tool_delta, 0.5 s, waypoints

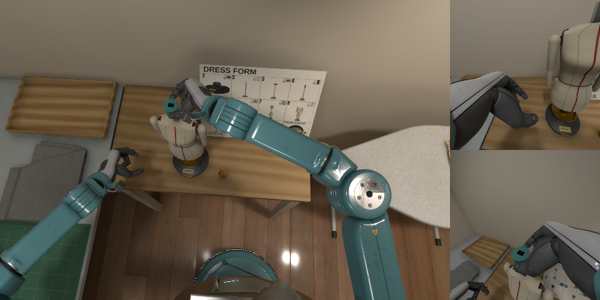R -136 659 344, -71 70 -4, -5 1 100, 18, tips 15 24 124, 15 69 125, 7 45 64. L -279 873 261, 53 82 21, 36 0 -93, 25, tips 15 -20 124, 15 -75 126, 6 -44 74. Base. Camera 1095, -1 95 33, 100 1 0

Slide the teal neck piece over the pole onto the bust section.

R495501505500500500485t501513497i502488498m500500500 L500500500500500500499t500500500i500500500m500500500
